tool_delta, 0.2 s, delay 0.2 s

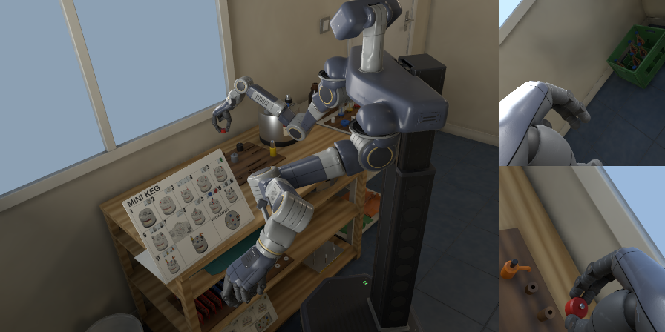R -188 798 1644, 0 100 0, -98 0 22, 17, tips 15 29 124, 23 61 125, 6 62 125, -10 43 56, -22 42 50. L -66 721 622, 0 100 0, 93 0 37, 45, tips 15 -17 124, 24 -76 126, 7 -77 125, -10 -40 66, -21 -39 60. Base. Camera 979, -4 52 85, 100 8 0

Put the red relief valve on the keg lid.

R423441470501500482485t500511497i499494498m500495498r500500500l501500500 L500500500500500500499t500500500i500500500r500500499l500500500 B500500500
